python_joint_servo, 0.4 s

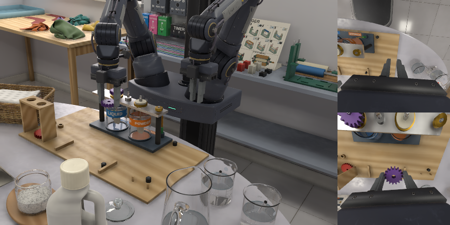R joints -35 51 -7 70 -13 69 28, 518 37 933, 1 0 -100, -13 99 0, 51. L joints -6 5 -10 110 -21 64 5, 375 288 972, 0 0 -100, 0 100 0, 17. Torso joints 462. Base. Camera 1292 821 1385, -75 -52 -41, -59 81 5
right.servo_j([-0.607, 0.888, -0.122, 1.224, -0.224, 1.210, 0.488])
right.gripper.move(0.051)
left.servo_j([-0.101, 0.095, -0.168, 1.925, -0.373, 1.122, 0.092])
left.gripper.move(0.017)
torso.move(0.462)
base.move(0.000, 0.000, 0.000)

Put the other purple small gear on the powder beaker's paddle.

right.servo_j([-0.813, 0.728, -0.266, 1.520, -0.122, 1.109, 1.143])
right.gripper.move(0.041)
